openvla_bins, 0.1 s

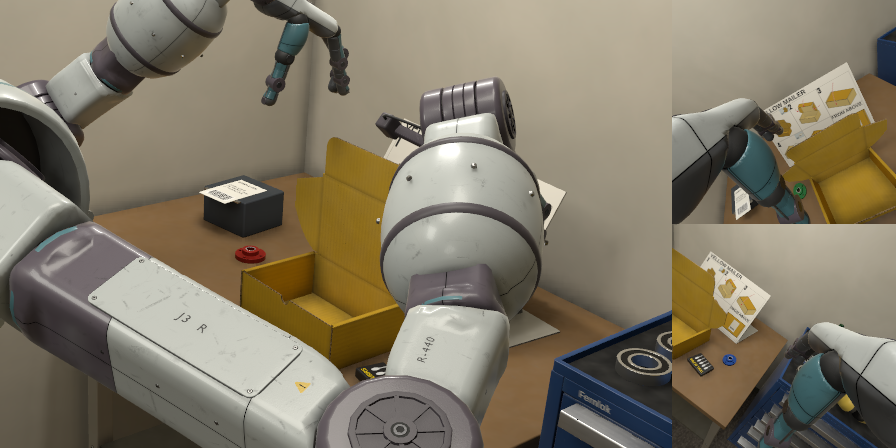R 178 43 1322, -6 87 50, 65 -34 68, 119, tips 21 -14 152, 30 130 154, 6 130 155. L -47 -212 1762, -7 92 38, -75 20 -63, 119, tips 22 14 152, 30 -130 154, 6 -130 154. Base. Camera 873, 7 -92 -38

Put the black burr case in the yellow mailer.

125 122 137 129 124 125 255 128 128 128 128 128 128 128 128 128 128 128 128 128 128 128 255 128 128 128 128 128 128 128 128 128 128 128 128
